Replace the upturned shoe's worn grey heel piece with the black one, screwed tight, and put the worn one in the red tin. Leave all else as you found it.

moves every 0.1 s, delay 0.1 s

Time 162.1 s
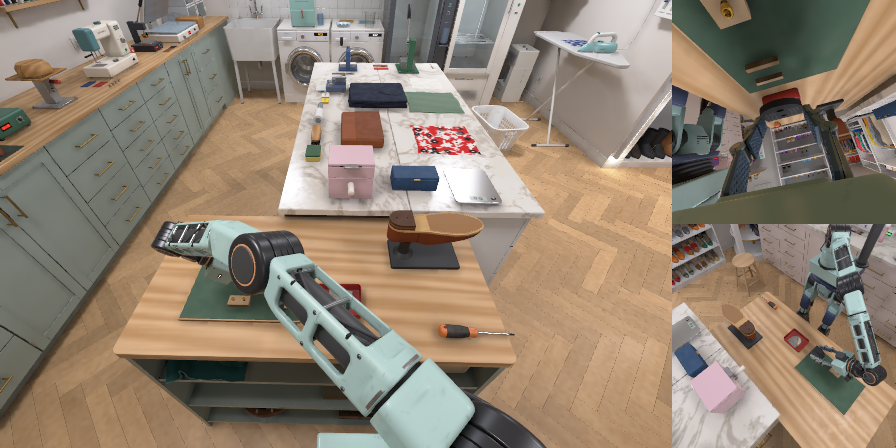C543 R465660369581558500500500600065e477584326

R545465531
R549470534
R550474535
R550478535
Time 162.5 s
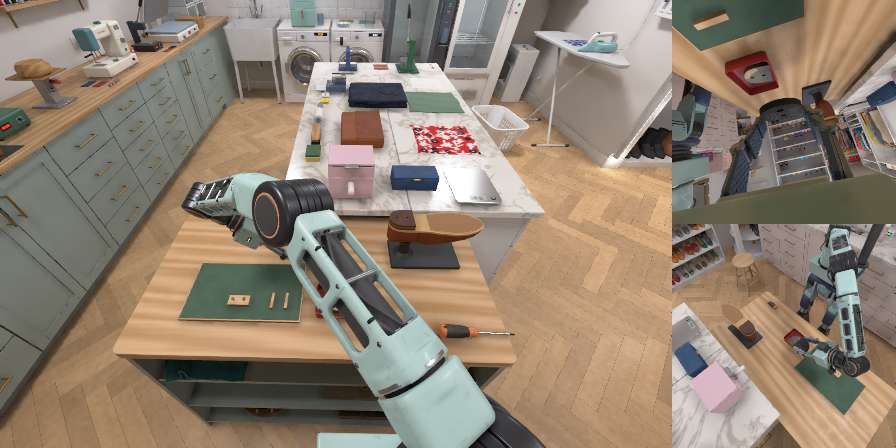C543 R484644382581559499501500600065e488565331

R551482535
R553485537
R553489536
R551493534
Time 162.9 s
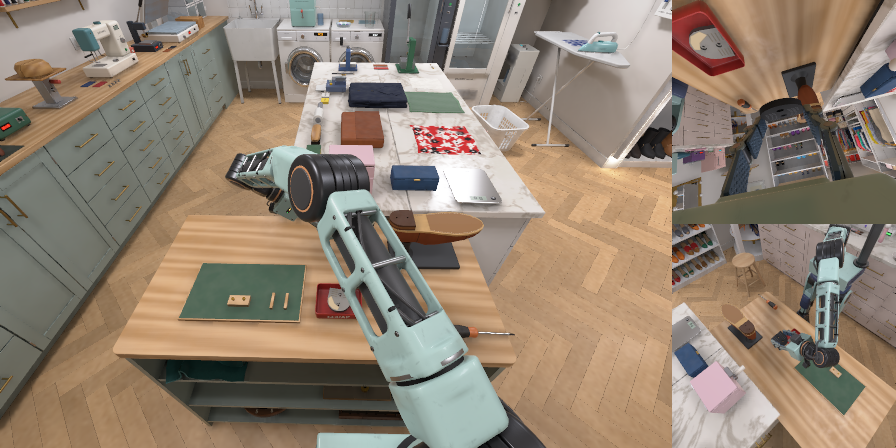C543 R506636398581559499501500600065e500559336

R547497530
R536501522e519505508
R521505512e513505506
R510505505
